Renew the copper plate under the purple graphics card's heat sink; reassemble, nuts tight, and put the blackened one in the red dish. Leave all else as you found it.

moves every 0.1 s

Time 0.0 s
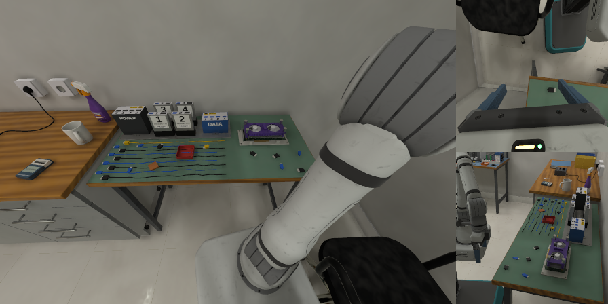C547 R609612341500600500403500475110e543518286

R500500500500500500460
R494500506500506500460
R485500515500515500460
R474500527500527500500
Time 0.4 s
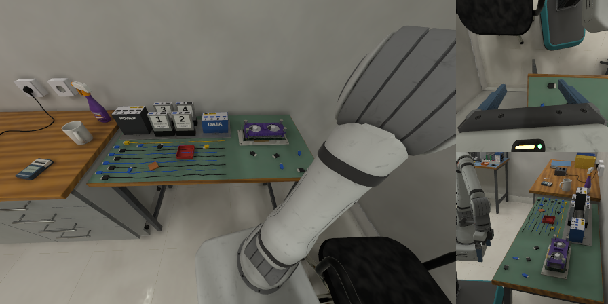C547 R605612345500600500401500489110e542518286

R465500536500536500500
R460500541500541500500
R459500542500542500460
R459499542501543500460
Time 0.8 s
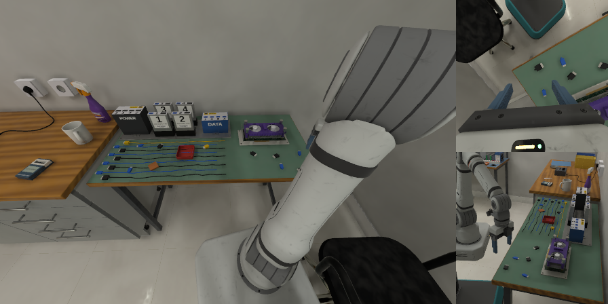C547 R589612361501600499411501545077e540518290

R459499543501543500460
R459500543501543501460
R459501543501543501467
R459500542501543501500
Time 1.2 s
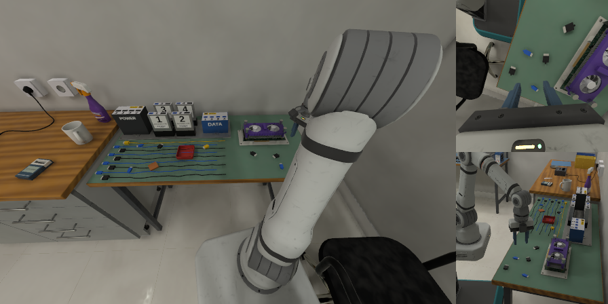C547 R571612379500600500453500588041e538519298

R459500542500543500500
R460501543500544500500
R460501543501544500500
R459501542501544500500
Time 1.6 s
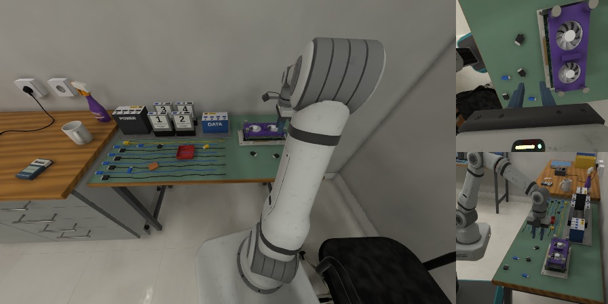C547 R555613396501600500513500599031e536523309

R459501542501544500500
R459502543501544501500
R459502542501544501500
R459502542501545500500
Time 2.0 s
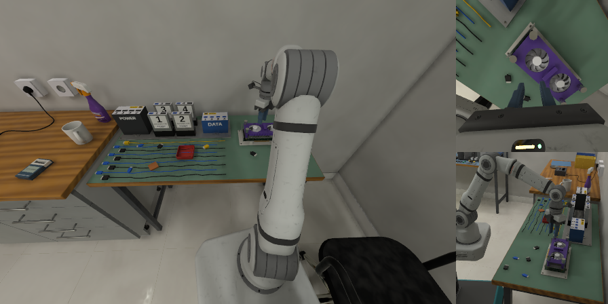C547 R537613413500600500569500573031e531529322

R460504542500546500500
R464506537500542500500
R472508529501536500500
R483506518501524500500
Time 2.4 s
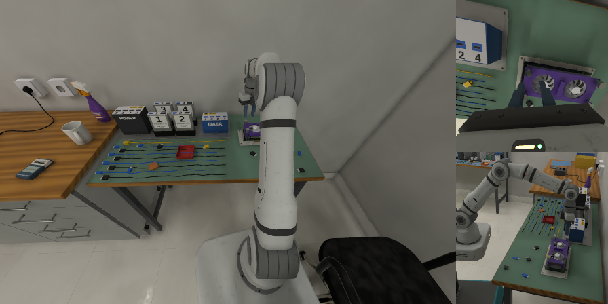C547 R524616427500600500597500525031e526538335

R493503508501511500500
hold
hold
R500501500
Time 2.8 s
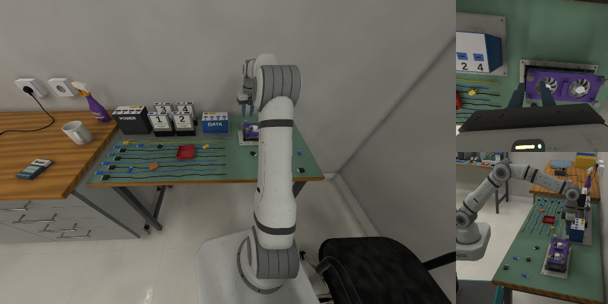C547 R523616428500600500598500520031e525539337

R498506501
R496511503
R497519502
R499524501
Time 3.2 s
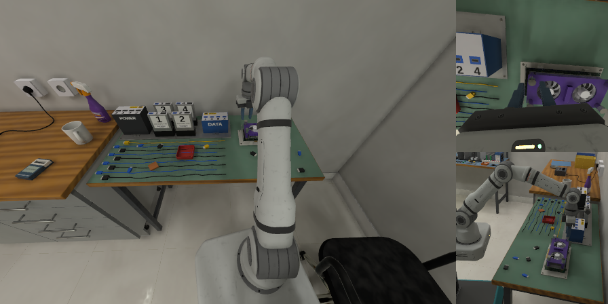C547 R522622429500600500598500520031e525540338

R500522500501500501500
R500515500
R500508500
hold
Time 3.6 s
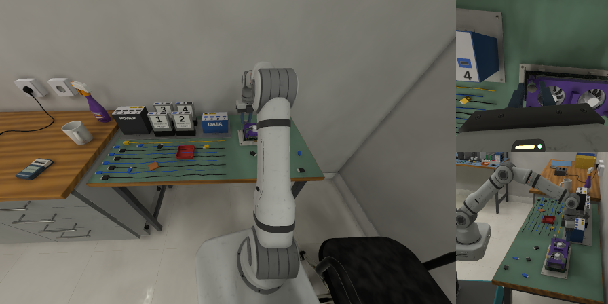C547 R522628429499600501598500520031e525542340

hold
hold
R500499500500499500469
R500499500500495500500
R500500500500482500500
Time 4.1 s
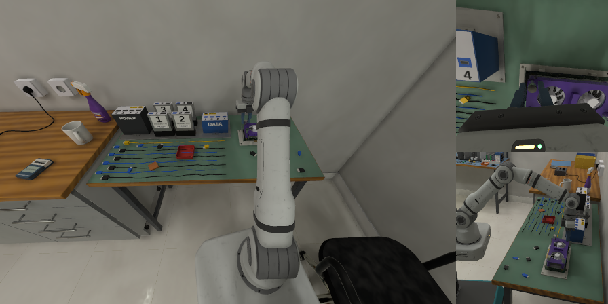C547 R522628429499600501597500523020e525542340

R500500500500467500500
R500500500500454499500
R500500500500447499500
R500500500500443500500
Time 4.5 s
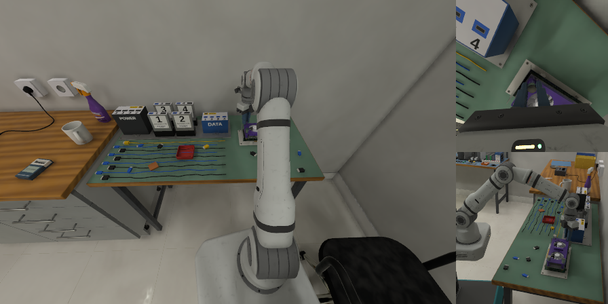C547 R522628429500600501568500573017e525542340

R500500500500442500500
R500500500500442500500
R500500500500443500500
R500500500500443500500
